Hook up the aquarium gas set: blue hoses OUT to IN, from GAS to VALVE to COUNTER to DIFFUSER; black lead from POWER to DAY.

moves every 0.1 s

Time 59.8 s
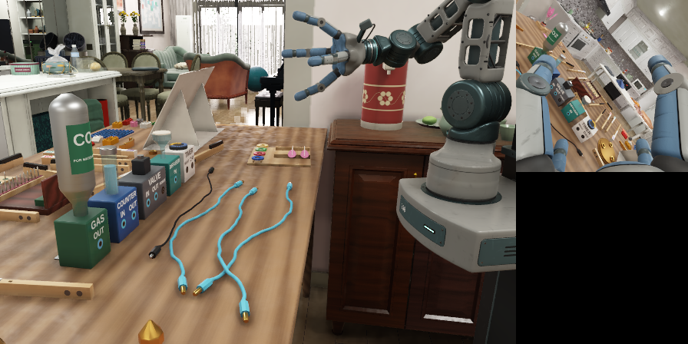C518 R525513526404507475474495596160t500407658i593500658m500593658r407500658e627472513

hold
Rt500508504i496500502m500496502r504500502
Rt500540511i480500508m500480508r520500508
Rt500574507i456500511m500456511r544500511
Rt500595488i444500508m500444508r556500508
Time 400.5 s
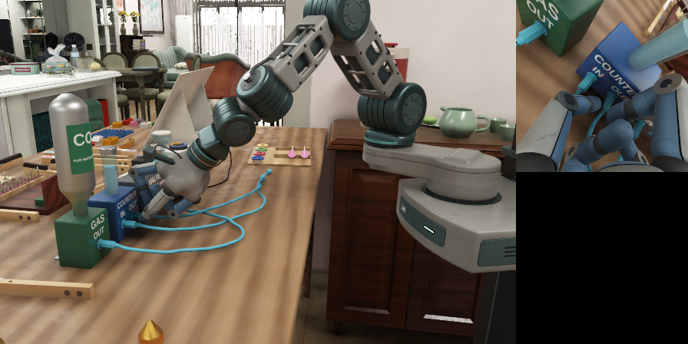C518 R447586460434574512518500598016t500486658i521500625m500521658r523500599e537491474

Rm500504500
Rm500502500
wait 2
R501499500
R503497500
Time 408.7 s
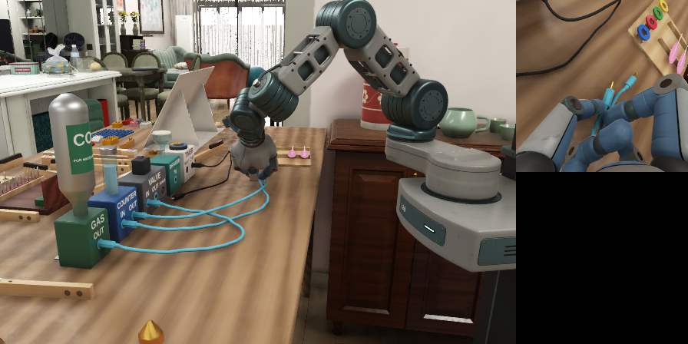C518 R499587531504575566600500494003t500493658i521500625m500514659r523500599e545495494

R493495496501489500500
R495497497501491500500
R497498498501494500500
R498499499
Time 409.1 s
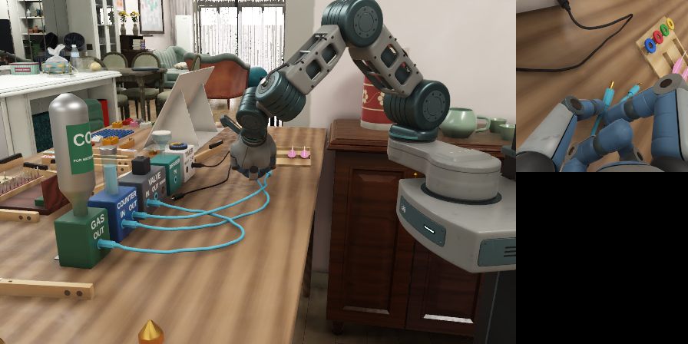C518 R497586530496574567600500505003t500493658i521500625m500515659r523500599e548495493

R499499500
hold
hold
R499500499500499500500
R498500498500498500500
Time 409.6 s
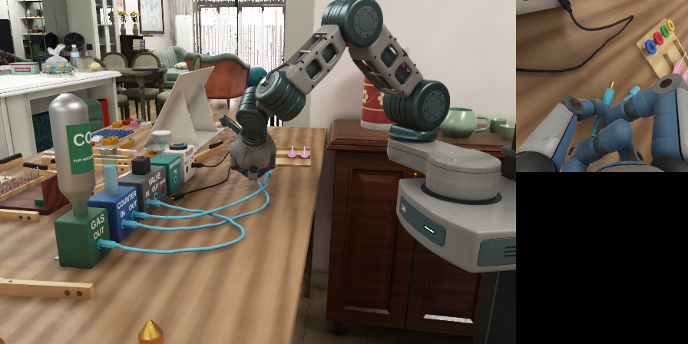C518 R496586530496574567600500506003t500493658i521500625m500515659r523500599e548494493

R495500494500496500500
R492499490500493500500
R489499485500490500500
R487499482500487500500
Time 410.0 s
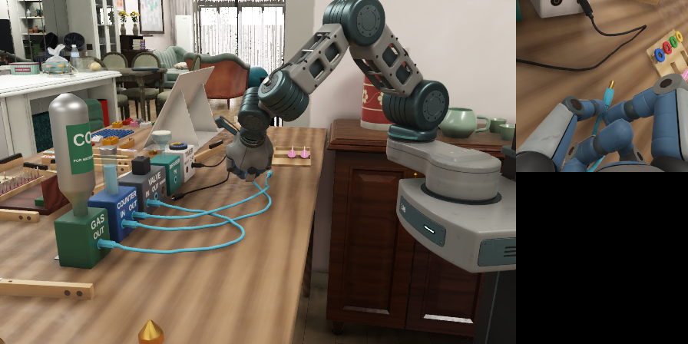C518 R493586525488574566598500518003t500493658i521500625m500515660r523500599e549494491

R484499480500486500500
R483499480499485500500
R483500479499484500500
R483499479500484500500
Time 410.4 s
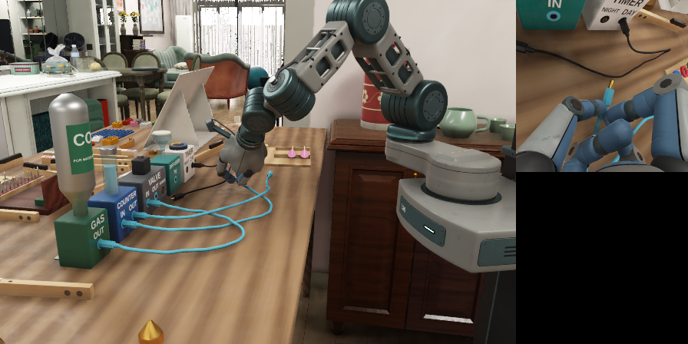C518 R485586516474575561592500539003t500493657i521500625m500515660r523500599e550493489

R483499478500484500500
R484499478500484500500
R485500478500483501500
R486500477500483501500
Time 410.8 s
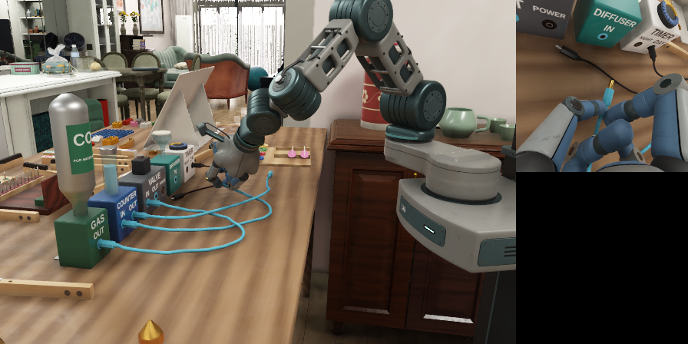C518 R478585507460574554580500560003t500494657i521500625m500515660r523500599e551492487

R486500477500483500500
R486500477500483500500
R486500477500483501500
R487500477500483501500
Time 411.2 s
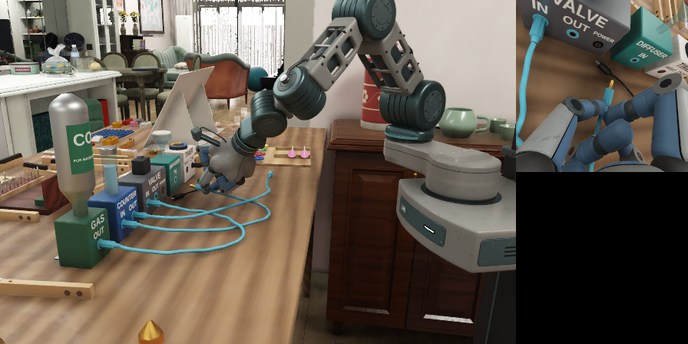C518 R472585497448574543563500577003t500494657i521500625m500515660r523500599e553491486

R487500479500484500500
R486500482500485500500
R485500485500486501500
R485501489500488501500
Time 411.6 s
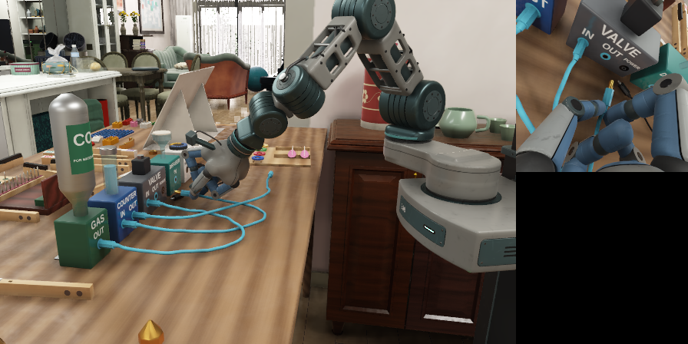C518 R466585489439573531546499589002t500494657i521500625m500515660r523500599e553491487

R486501492499490500500
R487501494499491500500
R489501496500493500500
R492501497500495500500
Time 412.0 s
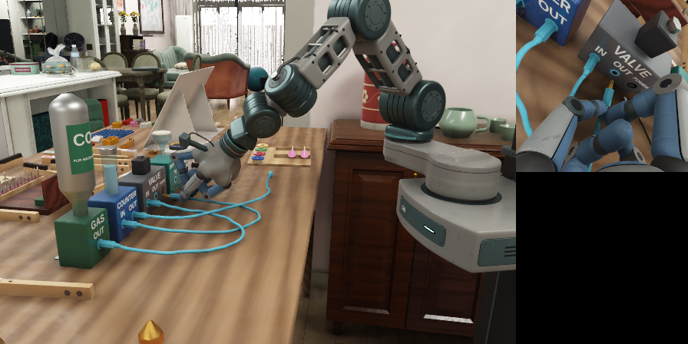C518 R461586486436573524535500594002t500494657i521500625m500515660r523500599e551491489

R495501497500497500500
R497500499500498500500
hold
hold
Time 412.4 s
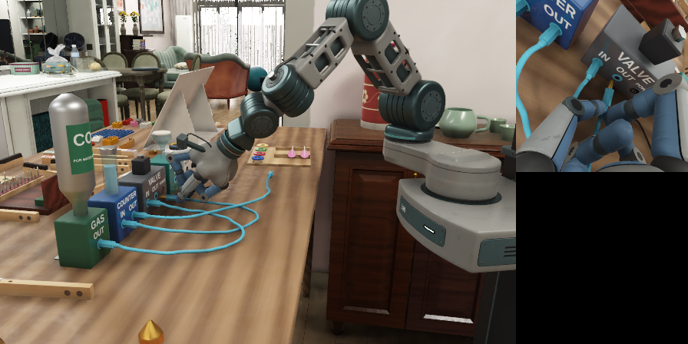C518 R459586486436573523533500595002t500494657i521500625m500515660r523500599e550491489

hold
R500500501
R499501502
R498501504
R497501505
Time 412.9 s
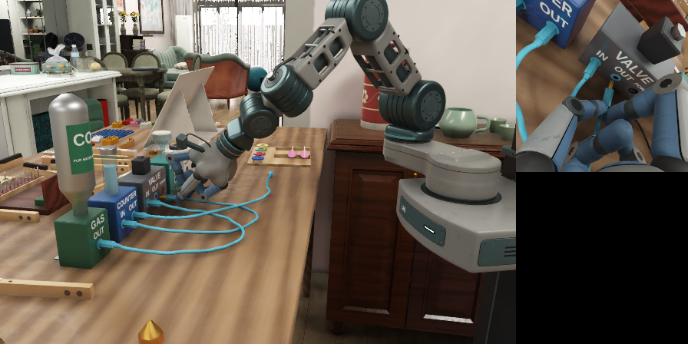C518 R459586487436573523533499595003t500494657i521500625m500515660r523500599e550492489

R497501505
R497501504
R497500502
hold
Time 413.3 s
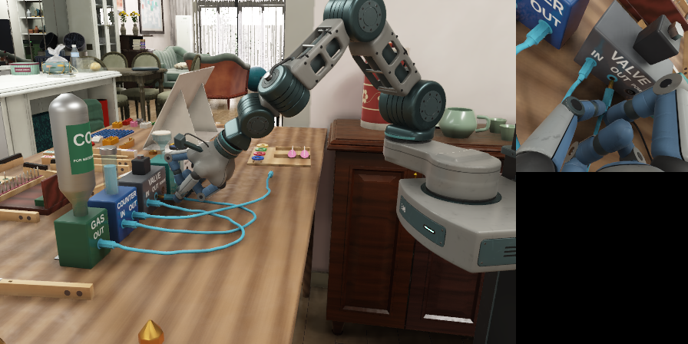C518 R458587488436573523533500595003t500494657i521500625m500515660r523500599e549492490

R499500499
hold
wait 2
R499500501
R498500501
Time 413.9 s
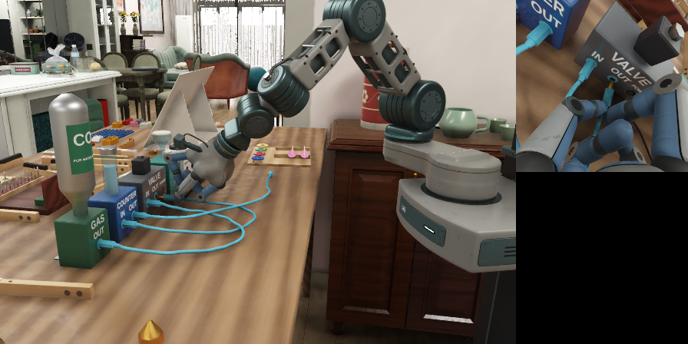C518 R457587488436573523533500595003t500494657i521500625m500515660r523500599e549492490

R497500500
R496500500
R495499500
R495499501
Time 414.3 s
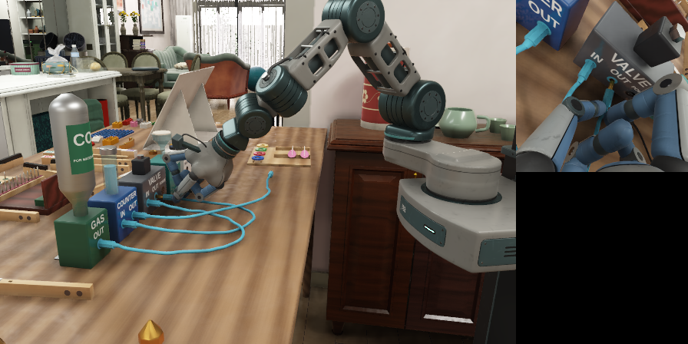C518 R457587488436574523533499594002t500495657i521500625m500516660r523500599e548492490

Rt500493501m500489495
Rt500489501m500487494
R498501501t500489501
Rt500491502m500491495
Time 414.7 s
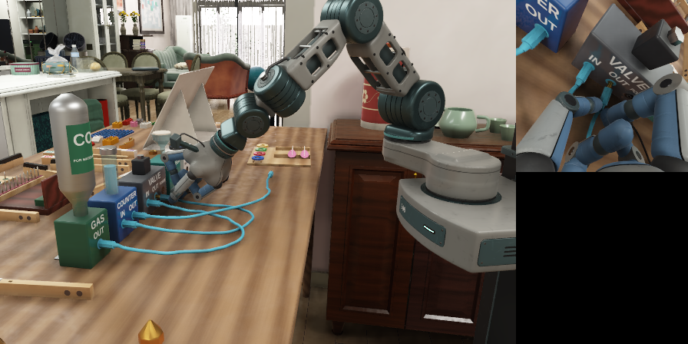C518 R456587489436573523533500595004t500485657i521500625m500508657r523500599e547493490

Rt500498502m500494497
Rt500505500
R500500500500499500500t500508499
R499500499500497501500
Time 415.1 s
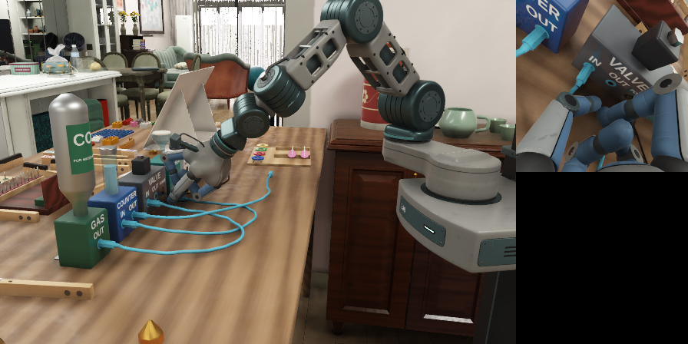C518 R455587488436573522532500595000t500487658i521500625m500503654r523500599e547493490

R499499499500495501500t500504499
R499499499500493501500
R497499500500493501500
R497500501499493501500
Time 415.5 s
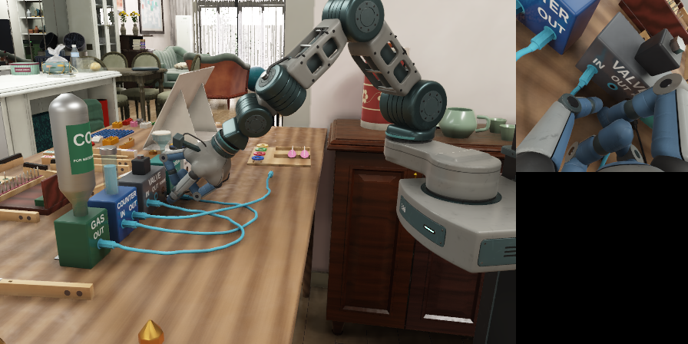C518 R455586488433572517524500597000t500488659i521500625m500504654r523500599e548492493

R497500501499494501500e503502508
R498500501500496500500
R499500500
hold
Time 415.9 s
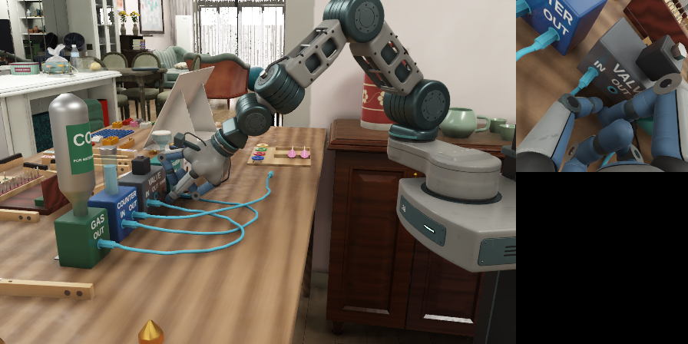C518 R454587488432572512518500598000t500488659i521500625m500504654r523500599e549492495

hold
hold
Rt500494499m500506501
hold
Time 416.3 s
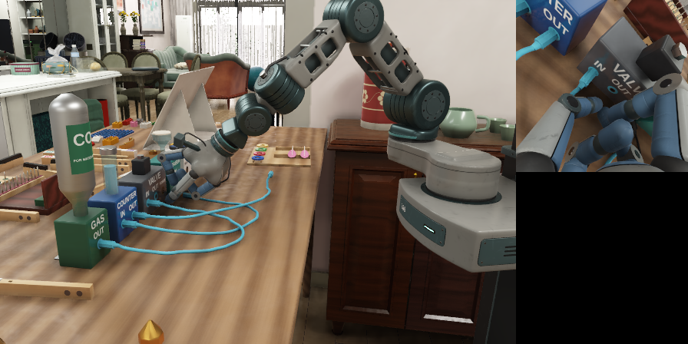C518 R454587488432572512518500598000t500487658i521500625m500504654r523500599e549492495

Rm500506500
Rm500507501
Rm500508502
Rm500509502
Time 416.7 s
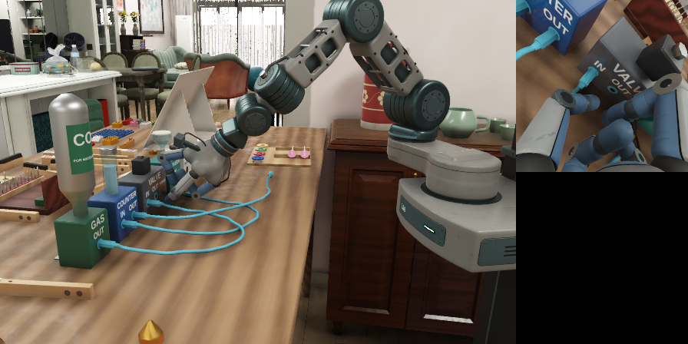C518 R454587488432572512518500598012t500482658i521500625m500513656r523500599e549492495

Rm500507502
hold
hold
R501499500
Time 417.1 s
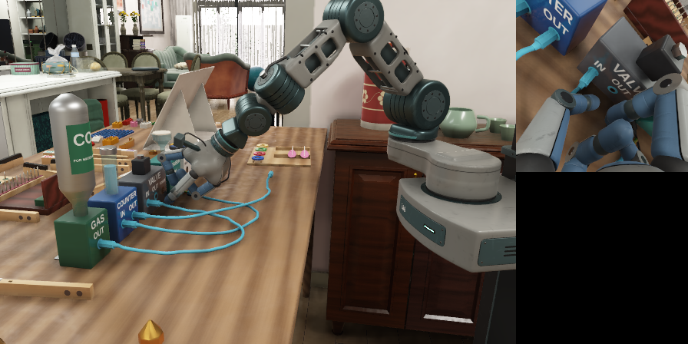C518 R454587488432572512518500598018t500482658i521500625m500520658r523500599e549492495

R502497500
R506494501500501500500
R509491502500502500500
R513488504500504500500
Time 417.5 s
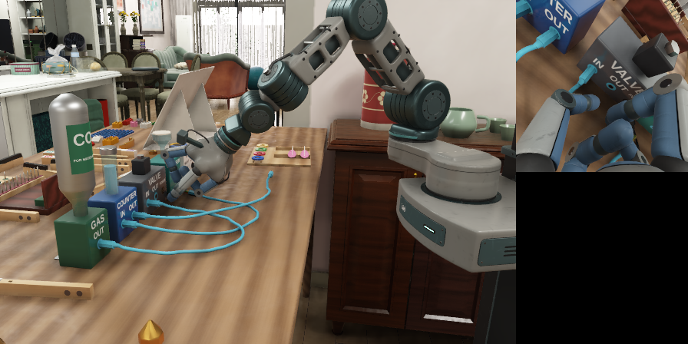C518 R456584489432572513519500598019t500482658i521500625m500520658r523500599e551491495

R516489507500505500500
R518492510500506500500
R519495512500506500500
R516497510501505500500
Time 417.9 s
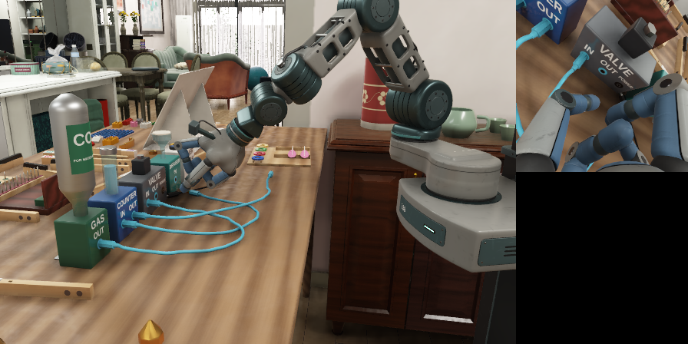C518 R463581493433572518527501596019t500482658i521500625m500520658r523500599e557487496

R513498509501505500500
R508500506
R505500503500502500500
R502500501
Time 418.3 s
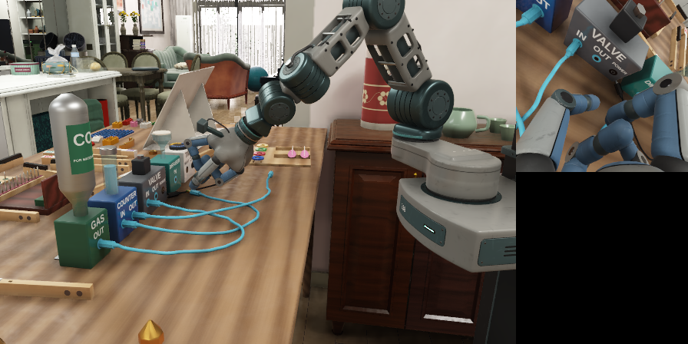C518 R467580496434572522532500595019t500482658i521500625m500520658r523500599e560486496

hold
hold
hold
hold
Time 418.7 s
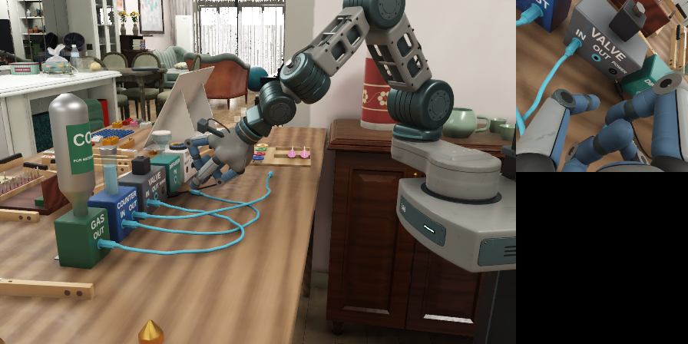C518 R467580496434572522532500595019t500482658i521500625m500520658r523500599e560486496

hold
hold
hold
hold
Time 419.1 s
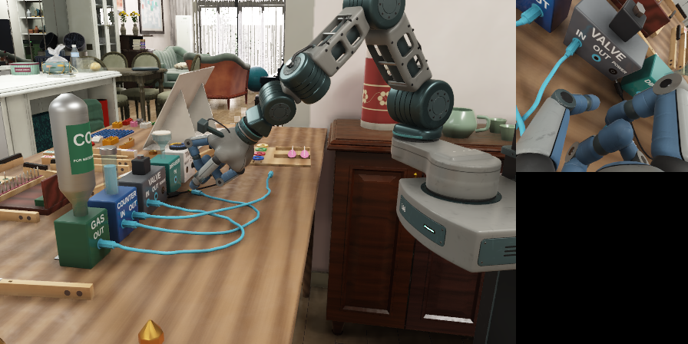C518 R467580496434572522532500595019t500482658i521500625m500520658r523500599e560486496

hold
hold
hold
hold
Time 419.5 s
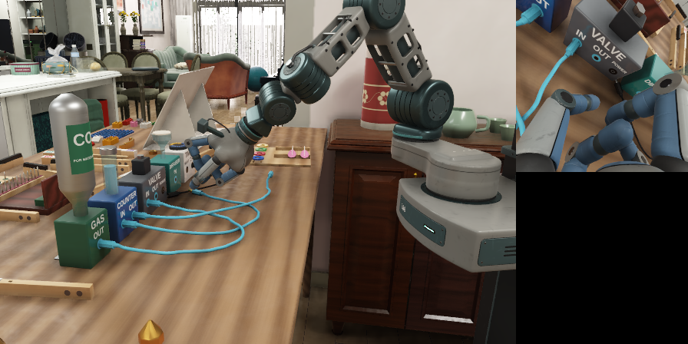C518 R467580496434572522532500595019t500482658i521500625m500520658r523500599e560486496

hold
hold
hold
hold
